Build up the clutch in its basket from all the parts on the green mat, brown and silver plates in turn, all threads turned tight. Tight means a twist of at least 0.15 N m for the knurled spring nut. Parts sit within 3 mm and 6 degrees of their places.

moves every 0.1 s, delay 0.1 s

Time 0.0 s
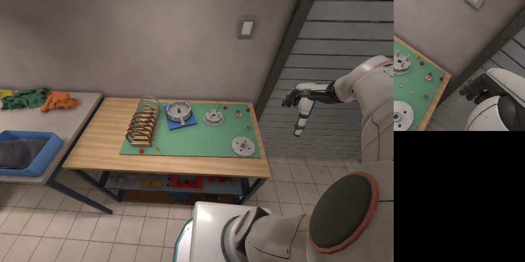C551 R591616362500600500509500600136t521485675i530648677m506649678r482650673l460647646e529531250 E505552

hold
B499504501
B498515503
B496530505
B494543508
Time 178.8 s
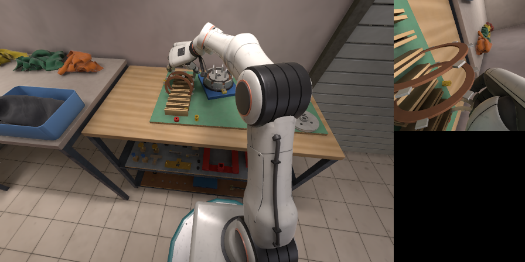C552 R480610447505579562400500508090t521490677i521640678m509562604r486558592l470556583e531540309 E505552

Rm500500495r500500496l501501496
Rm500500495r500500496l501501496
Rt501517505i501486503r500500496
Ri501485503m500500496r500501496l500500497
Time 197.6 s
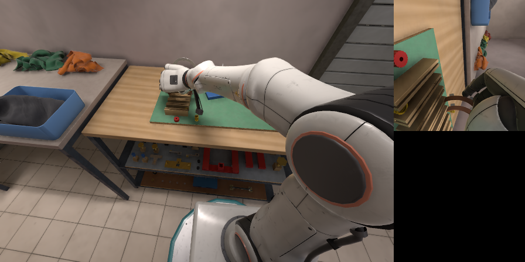C552 R480613408507562578400500509099t521484675i521648676m509562605r486557594l470555584e540529268 E505552

hold
R501498499
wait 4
Rt500504501i500498501
Rt500508502i500488502
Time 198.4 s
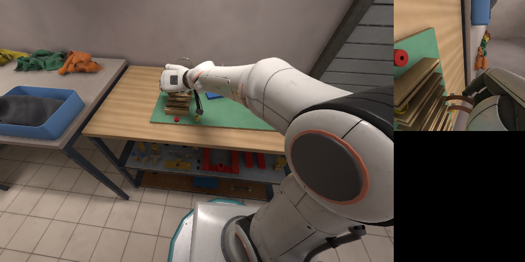C552 R480613408507562578400500509099t521485675i521648676m509562605r486557594l470555584e540529268 E505552

Ri500489502
Rt500504502i500495502
Rt500511504i501491503m500500497r500500497l501500498
Rt500516504i501484504m500499495r500500496l501501496
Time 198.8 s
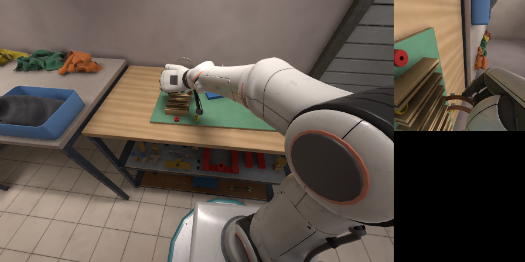C552 R480613408507562578400500509095t521487676i521645677m509562605r486557594l470555584e540529268 E505552

Rt500517504i501481504r500500496
R503501501500500500500t500518504i500484503m500500495r500500496l501501496
R503501501t500518504i500486503m500500495r499500496l501501497
Rm500500496r499500496l501501497
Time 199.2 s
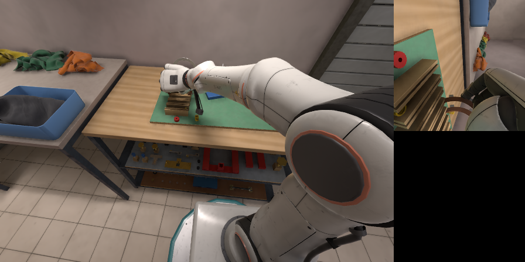C552 R479613408506562578400499508094t522486676i521641678m509562597r486557587l470557578e540529268 E505552

Rm500500496r500501496l500501497
Ri500487503m500500496r500501496l500501497
Rm500500496r500501496l500501497
Rm500501497r500501497l500501497
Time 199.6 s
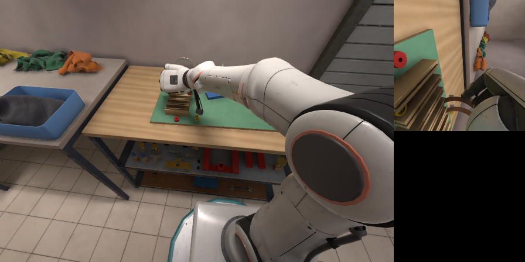C552 R479613408506562578400499508093t522487676i521641678m509561592r486558583l470558574e540529268 E505552

hold
Rm500502498r499502498
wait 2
R503499501
R503497500
